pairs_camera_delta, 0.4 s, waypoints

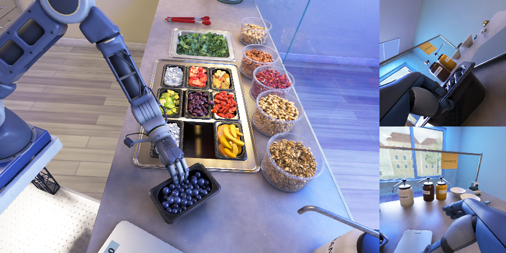R -265 174 241, 54 12 83, 68 52 -52, 81, tips 13 -10 103, 18 89 104, 3 90 105, -11 90 102. L -38 146 631, 26 91 31, -48 -16 86, 0, tips 13 -34 104, 17 -44 105, 3 -44 105, -11 -46 102. Camera 627, 6 -66 -75

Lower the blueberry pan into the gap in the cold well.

R: rotation rx=+0.0 ry=+0.0 rz=+0.0 | L: position x=+2 y=-19 z=-12 rotation rx=+0.2 ry=-1.1 rz=-1.1 thumb thumb_x=+4 thumb_y=-28 thumb_z=-16 index index_x=-1 index_y=+17 index_z=-9 middle middle_x=+1 middle_y=+9 middle_z=-5 ring ring_x=+0 ring_y=+4 ring_z=-2
